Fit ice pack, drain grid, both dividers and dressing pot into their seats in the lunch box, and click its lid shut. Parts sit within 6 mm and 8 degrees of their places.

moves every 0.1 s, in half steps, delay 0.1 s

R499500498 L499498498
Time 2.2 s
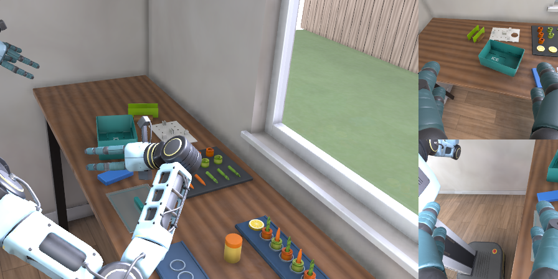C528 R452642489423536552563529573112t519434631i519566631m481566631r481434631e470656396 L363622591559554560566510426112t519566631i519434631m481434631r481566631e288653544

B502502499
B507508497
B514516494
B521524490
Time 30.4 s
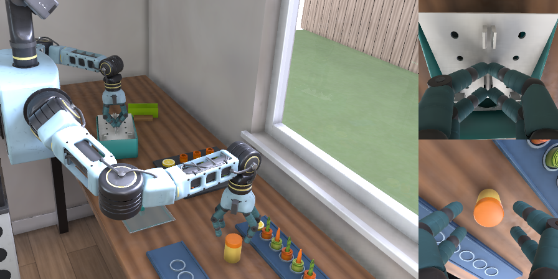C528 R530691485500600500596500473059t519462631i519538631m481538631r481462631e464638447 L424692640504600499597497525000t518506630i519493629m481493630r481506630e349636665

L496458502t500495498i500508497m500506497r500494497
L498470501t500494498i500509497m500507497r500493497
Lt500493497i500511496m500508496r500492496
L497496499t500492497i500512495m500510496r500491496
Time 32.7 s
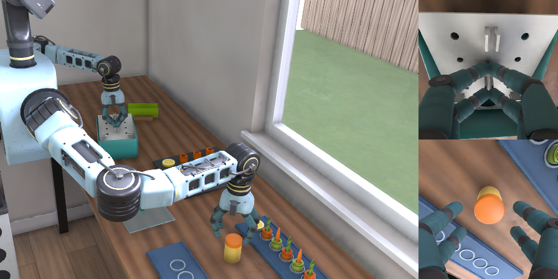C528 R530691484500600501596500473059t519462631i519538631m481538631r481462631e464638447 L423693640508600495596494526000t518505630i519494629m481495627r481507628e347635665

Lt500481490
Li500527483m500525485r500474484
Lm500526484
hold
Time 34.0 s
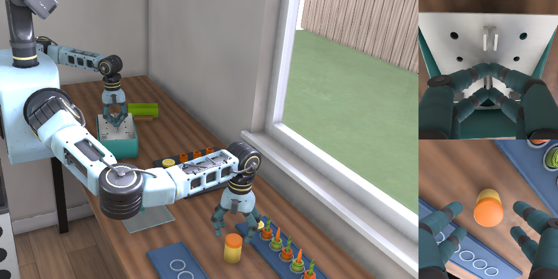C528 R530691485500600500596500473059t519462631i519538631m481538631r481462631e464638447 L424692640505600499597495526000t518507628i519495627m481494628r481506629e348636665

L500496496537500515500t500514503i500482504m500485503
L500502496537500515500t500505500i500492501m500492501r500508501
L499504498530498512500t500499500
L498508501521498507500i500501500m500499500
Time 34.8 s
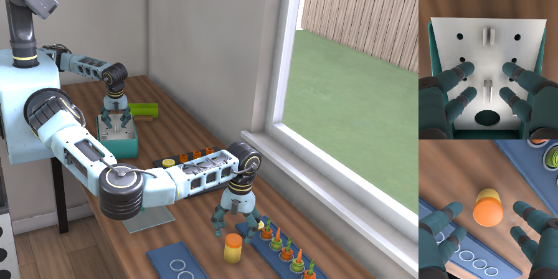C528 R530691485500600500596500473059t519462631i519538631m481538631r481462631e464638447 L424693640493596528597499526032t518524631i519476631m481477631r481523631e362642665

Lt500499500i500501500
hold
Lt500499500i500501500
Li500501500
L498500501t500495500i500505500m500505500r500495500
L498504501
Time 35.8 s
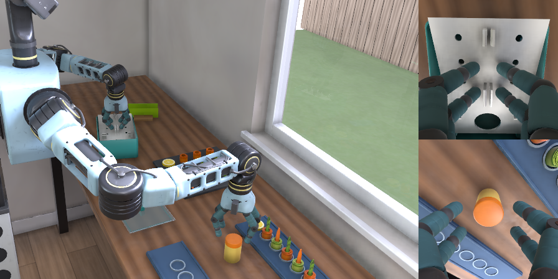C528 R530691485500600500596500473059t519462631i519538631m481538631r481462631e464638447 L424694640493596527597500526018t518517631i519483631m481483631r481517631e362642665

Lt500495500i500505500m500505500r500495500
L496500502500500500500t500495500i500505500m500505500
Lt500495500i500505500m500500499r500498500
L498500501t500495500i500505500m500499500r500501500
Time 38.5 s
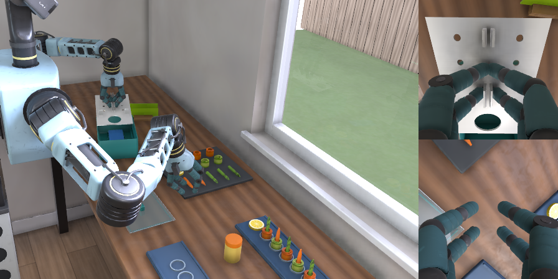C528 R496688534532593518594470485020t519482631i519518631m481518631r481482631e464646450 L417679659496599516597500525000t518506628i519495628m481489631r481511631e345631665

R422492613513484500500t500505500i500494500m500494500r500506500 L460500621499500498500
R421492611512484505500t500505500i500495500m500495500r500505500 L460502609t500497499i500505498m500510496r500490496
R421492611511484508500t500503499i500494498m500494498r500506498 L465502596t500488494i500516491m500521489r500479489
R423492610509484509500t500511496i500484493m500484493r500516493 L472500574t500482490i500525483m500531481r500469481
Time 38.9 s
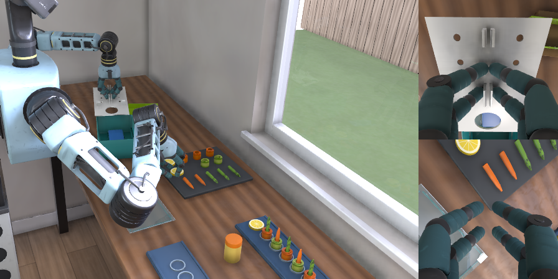C528 R483687554532591528595470491008t519488631i519512631m481512631r481488631e468657465 L411679679496599514597500525000t518508629i519493629m481488631r481512631e336626663

R423492610509484509500t500504499i500494498m500494498r500506498 L481498552t500486492i500520487m500527484r500473484
R423492610508484512500t500507497i500489495m500489495r500511495 L487498529t500493497i500511495m500518492r500482492
R423492610508484512500t500498501i500504502m500503502r500497502e502522615 L495498512t501500500i500501500m500508497r500492497
R425492609507482514500e497514611 L498498501500500500500t500503502i500497502m500504499r500496499
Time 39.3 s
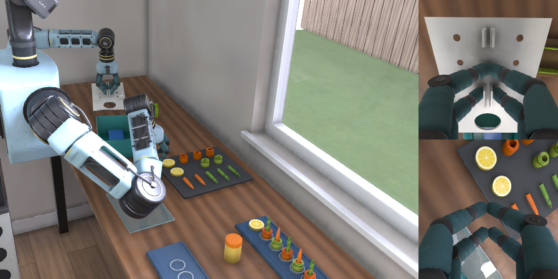C528 R470686573524591534597475498000t519493630i519505629m481506630r481494630e470666485 L407679690496599515597500525000t518506628i519495628m481489631r481511631e334625663

R425492609509482518500e491508607 Lt500503501i500497501
R425492609508482521500 Lr500495498
R426492611511482521500m500501500r500499500 Lt500493497i500510495m500516493r500484493
R423492610513482522500 Lt500485492i500522487m500526485r500474485
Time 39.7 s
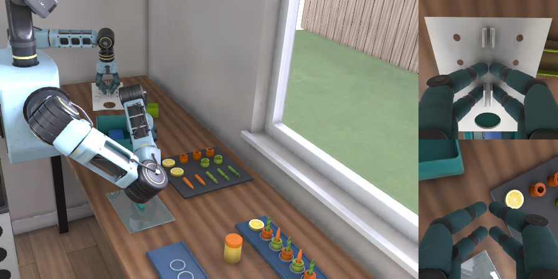C528 R457685592512591539598484507001t519491631i519509631m481509631r481491631e469667504 L407680690496599514597500525001t518509630i519492629m481487631r481512631e335625663

R425492609515482521500 Lt500483490i500525484m500530481r500470481
R425492609518482518500 Lt500490495i500515491m500522488r500478488
R425494609521484516500 Lt500497499i500506497m500513494r500487494
R425496609521486514500 Lt500503502i500497502m500504499r500496499
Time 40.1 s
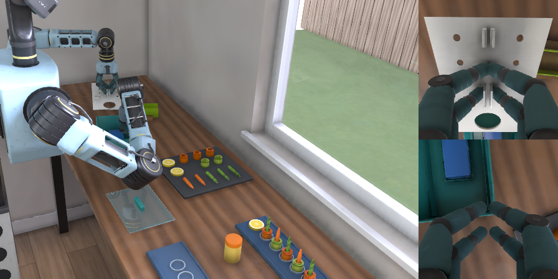C528 R444684611497589545598495517002t519491631i519509631m481509631r481491631e463668519 L407680690496599514597500525000t518505628i519495628m481489631r481511631e335625663

R426498606519490511500 Lt500503501i500496501
R433500598515492508500e458484568
R440504586512496505500 Lt500497499i500504498m500510496r500490496
R454510565508498503500 Lt500488494i500517491m500521489r500479489
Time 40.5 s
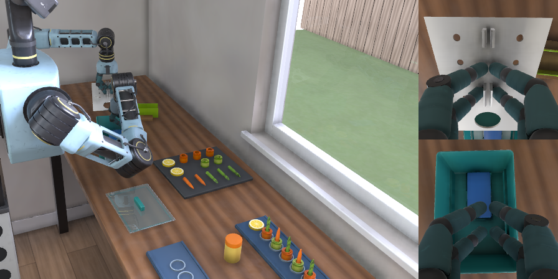C528 R431683630487584553597500524002t519491631i519509631m481509631r481491631e455667532 L407680690496599514597500525001t518509630i519492629m481487631r481512631e335625663

R469514545 Lt500482490i500526484m500531481r500469481
R485512523 Lt500486492i500520487m500527484r500473484
Lt500493497i500511494m500518491r500482491
Lt500500501i500501500m500508497r500492497
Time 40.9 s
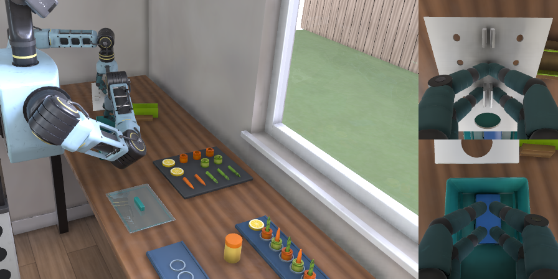C528 R424685639486582555597500525002t519491631i519509631m481509631r481491631e450665539 L407680690496599514597500525000t518505628i519495628m481489631r481511631e335625663

R499500498 Lt500503502i500497502m500504499r500496499
Li500497501r500496498
Lt500501500
Lt500493496i500510495m500516493r500484493
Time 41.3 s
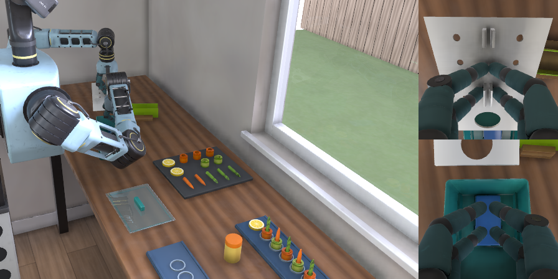C528 R424686640486582555597500525002t519491631i519509631m481509631r481491631e450665539 L407680690496599514597500525000t518508630i519493629m481487631r481512631e335625663

R500498496 Lt500485491i500522487m500526485r500474485
R503500492 L500496496t500483490i500525484m500530481r500470481
Lt500484491r500470482
Lt500484492i500524485m500529482r500471482
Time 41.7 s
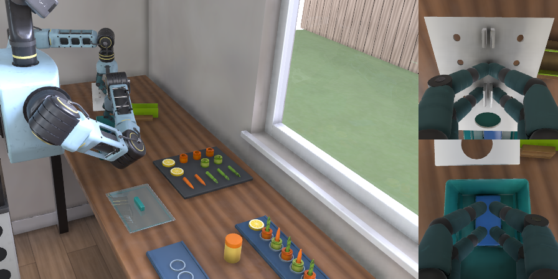C528 R424686640486582556597500525002t519491631i519509631m481509631r481491631e450665538 L407680690496599514597500525000t518505628i519495628m481489631r481511630e335625663

L500496496
Lt500483491
Lt500483491
Lt500488494i500518490m500524487r500476487
Lt500494497i500510495m500515493r500485493
Lt500501501i500500501m500505498r500495498
Lt500502501i500498501m500504499r500496499
hold
Lt500499500i500501499m500506498r500494498
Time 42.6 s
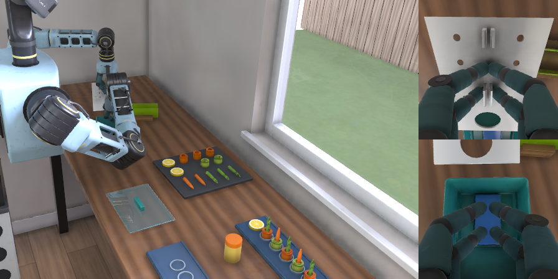C528 R424686639486582556597500525002t519491631i519509631m481509631r481491631e450665538 L407679690496599514597500525000t518507630i519493629m481488631r481512631e335625663

R502498495t500492500i500508500m500508500r500492500 L499498494t500491496i500514493m500518492r500482492
R510494484499500498500t500480500i500520500m500520500r500480500 L504498480t500483491i500524485m500528484r500472484
R522490469497500495500t500474500i500528500m500527500r500473500 L510498462t500482490i500525484m500530482r500470482
R537484448492502488500t500479500m500522500r500478500 L519498439i500525484
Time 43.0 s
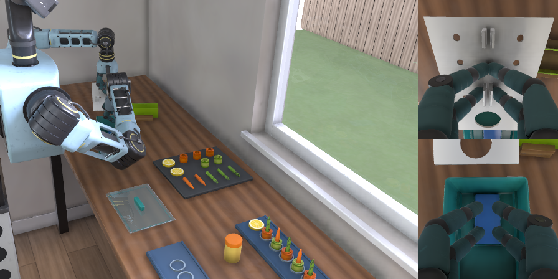C528 R425686639486582555597500525017t519483631i519516631m481516631r481484631e451665538 L407679689496599514597500525000t518505629i519495628m481488631r481511631e335625663

R549478433486506480500 L524498419498500501500r500471482
R560474419479508472500 L531498400496500500500
R569472410476508470500e548474476 L535498386
R574470403479506472500e553476463 L537500381496500500500t500482491
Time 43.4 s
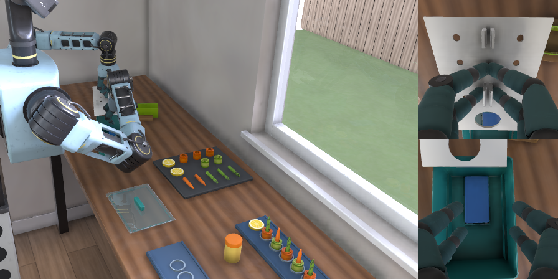C528 R433683629495586550597492522059t519462631i519537631m481537631r481463631e456665534 L411679677496599514597500525000t518505629i519495628m481489631r481511631e337626663

R579470398484506477500e555482448 L538500378496500500500
R582470395489506483500 L539502376494500501500t500486493i500521488m500526486r500475486e562526512
R582470392493504486500 L536504379t500484490i500525484m500529482r500471482
R582468392494504487500 L532506390496500500500
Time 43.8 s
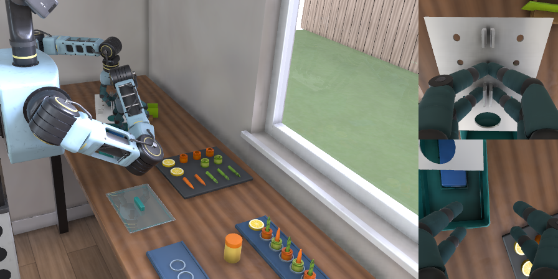C528 R446678613509590542596480520060t519462631i519538631m481538631r481462631e465662525 L418680658496599512597501525000t518505630i519495629m481489631r481511631e345631665

R581470393494502487500e544484413 L527510406t500483490
R580472395491504487500e550466408 L521514429i500526484
R578474396490504485500e548456407 L514514451
R573478404491504487500e542448405 L506510472
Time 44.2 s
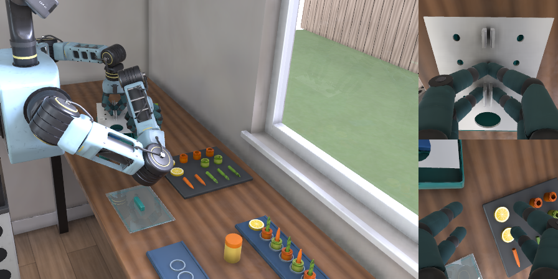C528 R460673595517590540595474519060t519462631i519538631m481538631r481462631e473660510 L423681641496599510597501525000t518504629i519495629m481489631r481511631e355635666

R565486414492504488500e530454412
R549496433
R535504454
R518506473497500499500
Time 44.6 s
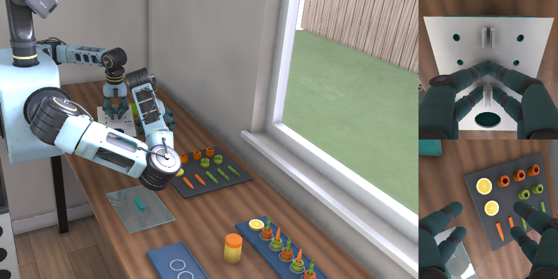C528 R472670581524590536593468518060t519462631i519538631m481538631r481462631e479652495 L424683638496599510597501525000t518504629i519495629m481489631r481511631e358637666

hold
hold
hold
R499498498
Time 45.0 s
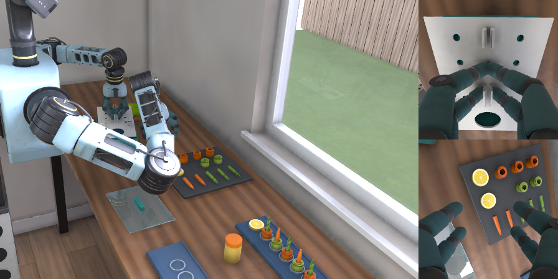C528 R474671578524591535593468519060t519462631i519538631m481538631r481462631e479652491 L424683638496599510597501525000t518504629i519495629m481489631r481511631e358637666

L498504501
L498510501
L498518501502500499500
L499526498
L500536496
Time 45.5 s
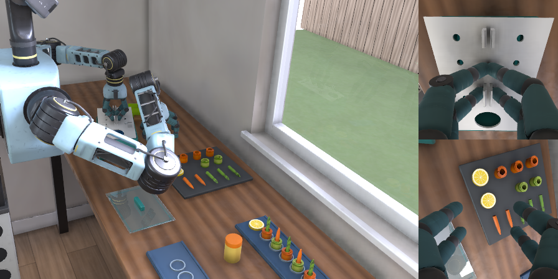C528 R474671578524591535593468519060t519462631i519538631m481538631r481462631e479652491 L424685639496599510597501525000t518504629i519495629m481489631r481511631e357637666

L500544496
L500550496498500501500
L499552498496500500500
L497550499489500496500
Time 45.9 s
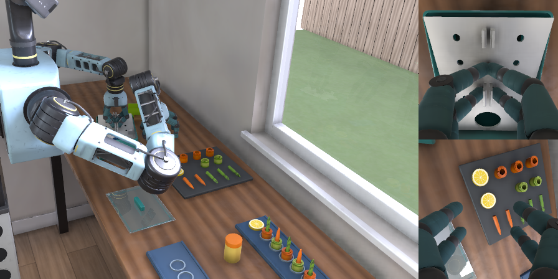C528 R474671578524591535593468519060t519462631i519538631m481538631r481462631e479652491 L424693638496599510597501525000t518504629i519495629m481489631r481511631e357639665

L497546504481500494500
L496540504479500493500
L496532504479500495500
L497524504485498496500
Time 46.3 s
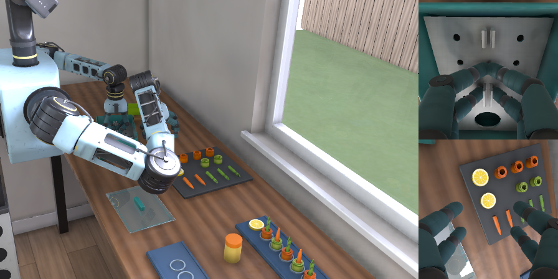C528 R474671578524591535593468519060t519462631i519538631m481538631r481462631e479652491 L424701639499600500597501525000t518504629i519495629m481489631r481511631e353640665

L498516501489498496500
L500508500
hold
hold
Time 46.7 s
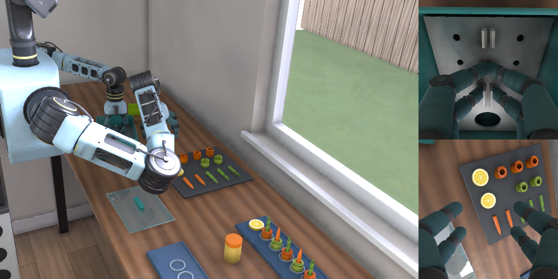C528 R474671578524591535593468519060t519462631i519538631m481538631r481462631e479652491 L424703639501600494597501525000t518504629i519495629m481489631r481511631e351640665

hold
R508502485 L499502498
R517504467 L499504498t500491494i500517490m500521488r500480488
R531508442498504501500 Lt500506500i500498499m500503497r500497497
R542512423497508504500 L498500496t500517502i500485502m500490500r500510500
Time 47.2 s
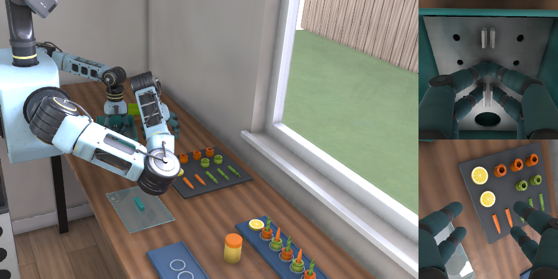C528 R475671576524591535593468519060t519462631i519538631m481538631r481462631e479652489 L424704639501600494597501525000t518505629i519495629m481489631r481511631e351640665

R554516406495512503500 L498486496t500517503i500483503m500488501r500512501
R559518395493518499500 L498464496t500516502i500484502m500488501r500512501
R563520388490522494500 L499434498500502500500t500509501i500491501m500494501r500506501
R564520386490524489500 L497410499501504497500t500502500i500497500m500498500r500502500
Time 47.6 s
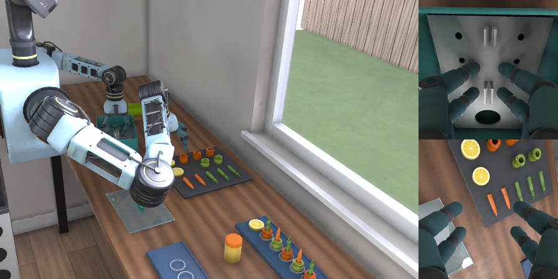C528 R484674562525592531594469514060t519462631i519538631m481538631r481462631e476650473 L424702639501600494597501525025t518521631i519481631m481479631r481521631e350639665

R565520383491526487500 L498398505506510490500t500499500
R565518383491526487500 L499400512513518482500t500498500m500501500r500499500
R565518383491524491500 L504418522520526477500
R565518385490524494500 L506442530524530477500
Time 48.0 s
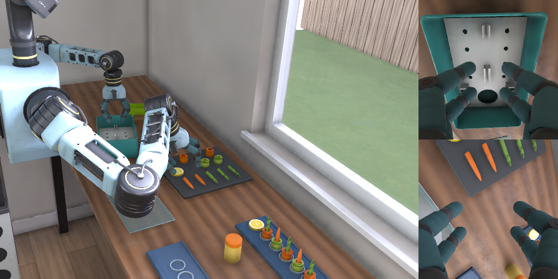C528 R496677543535591523593464502060t519462631i519538631m481538631r481462631e469644456 L424686640506600497598495520030t518523631i519477631m481477631r481523631e348634665

R565520385492524497500 L509464540525532479500
R566520387492524502500 L510476547528534479500
R566518387493522513500 L512486552530534483500
R565516389492522524500 L513492554531534487500
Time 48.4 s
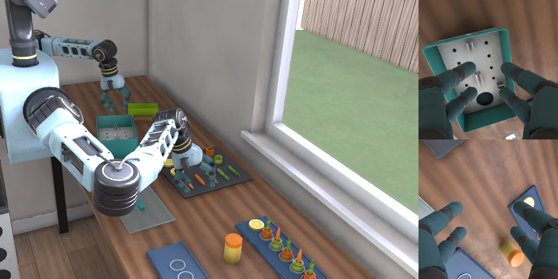C528 R507681523539591513592462491060t519462631i519538631m481538631r481462631e461633444 L426678646519598509598481501029t518523631i519477631m481478631r481522631e343630665

R562516395492520533500 L514498555531534491500
R560516401493518539500 L515500557532534493500
R558516406494518541500 L514500560530536498500
R556518410494516541500 L516498564529538504500
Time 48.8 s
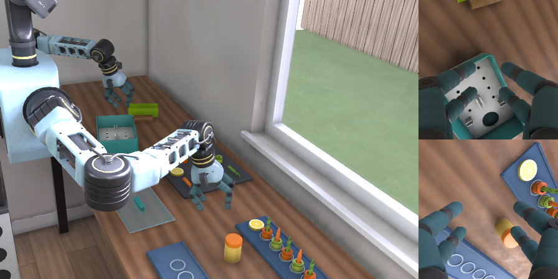C528 R518684505524597505596477481060t519462631i519538631m481538631r481462631e459629441 L429677656528594521595477477029t518523631i519477631m481478631r481522631e339628664

R549522415495512534500 L518496567526540507500
R545526420495508527500e524526526 L519498569521540512500
R535526436e518512518 L518498572521540514500
R522524455497502508500 L518498572519540515500
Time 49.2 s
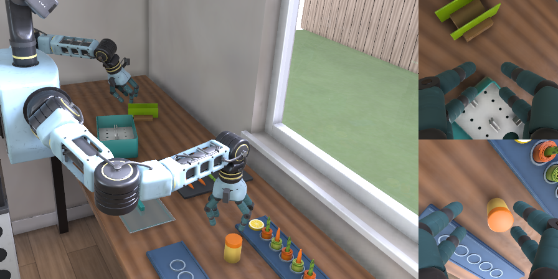C528 R527688490503600502596497474060t519462631i519538631m481538631r481462631e463634445 L432677668530591528587485453029t518523631i519477631m481478631r481522631e339628664

R513516476 L518498572517542516500
R504508489 L518498572514542515500
L519496573512544516500
L519496573508544516500
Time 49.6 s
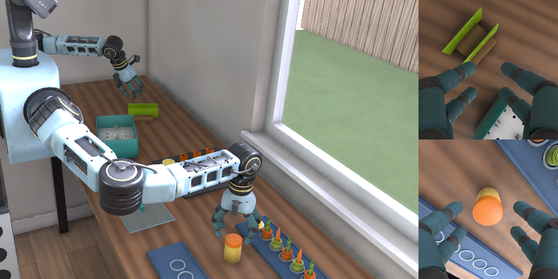C528 R530691484499600501596501473060t519462631i519538631m481538631r481462631e464635447 L435677680528591530574499433029t518523631i519477631m481478631r481522631e343630665

L519496573503544514500
L518498572498546510500
L518502572496546506500
L517510570495548503500e533502504
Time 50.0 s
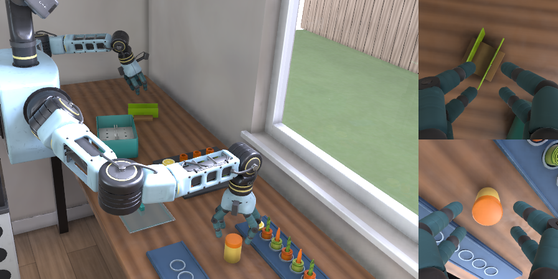C528 R531691484499600500596501473060t519462631i519538631m481538631r481462631e464635447 L439677692527593524554506416029t518523631i519477631m481478631r481522631e348632666

L516524564495548498500e535508503
L512542555495546494500e530510503
L508562538496540493500e521522498
L503576523496532491500e514524497
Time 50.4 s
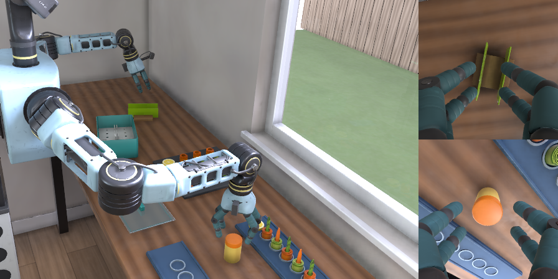C528 R530691484500600500596501473060t519462631i519538631m481538631r481462631e464635447 L442680703532594512529502404029t518523631i519477631m481478631r481522631e354633666

L499572512
L497558504500510496500
L497536499
hold
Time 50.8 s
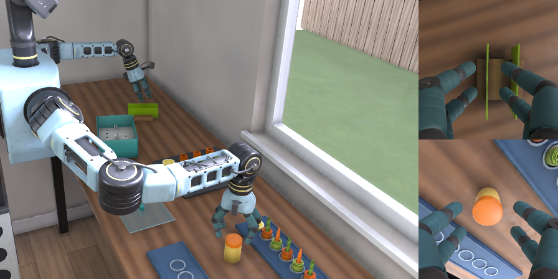C528 R530691484500600500596501473060t519462631i519538631m481538631r481462631e464635446 L443692706537593505515499401029t518523631i519477631m481478631r481522631e355637666

hold
hold
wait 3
R496498502 L498500501
hold
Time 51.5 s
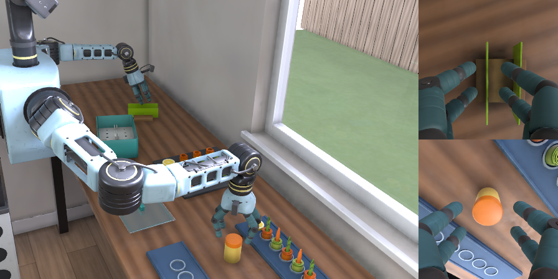C528 R530691484499600500596501473060t519462631i519538631m481538631r481462631e464635447 L442694706537593505515500401029t518523631i519477631m481478631r481522631e355637666

hold
hold
L497498499
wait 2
L496514500t500495500i500505500m500505500r500495500
L493530499
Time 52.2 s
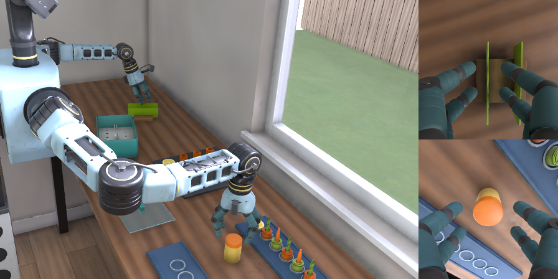C528 R530691485499600500596501473060t519462631i519538631m481538631r481462631e464635447 L442694706537593505515500401029t518523631i519477631m481478631r481522631e355637666

L495540498t500495500i500505500m500505500r500495500
L496540500t500495500i500505500m500505500r500495500
L497530499t500495500i500505500m500505500r500495500
L499520498t500495500i500505500m500505500r500495500
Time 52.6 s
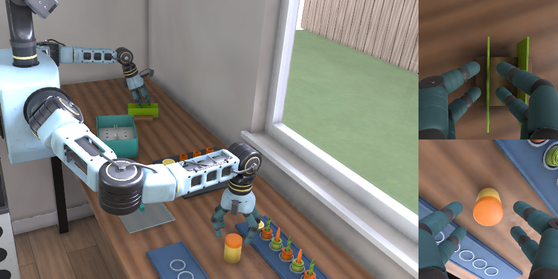C528 R530691485499600500596501473060t519462631i519538631m481538631r481462631e464635447 L442700706537593505515500401017t518517631i519483631m481483631r481517631e355639665

Lt500495500i500505500m500505500r500495500
Lt500495500i500505500m500505500r500495500
L497500499t500495500i500505500m500505500r500495500
Lt500495500i500505500m500505500r500495500
